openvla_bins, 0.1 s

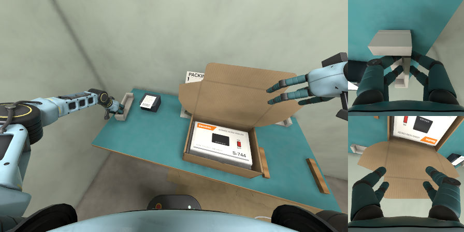R 346 -61 353, -3 16 99, -100 -2 -3, 79, tips 19 -48 131, 19 47 131, -19 47 132, -19 -47 131. L -369 -34 781, 2 29 96, -100 -7 4, 9, tips 18 13 130, 19 -13 130, -19 -12 131, -19 13 131. Base. Head 0 51. Camera 644, 1 -62 -78

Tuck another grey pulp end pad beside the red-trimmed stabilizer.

128 132 129 126 122 131 181 128 128 128 128 128 128 128 128 128 128 128 128 128 118 114 128 128 128 0 128 127 127 128 130 127 128 130 126 128 126 126 128 128 128 128 128
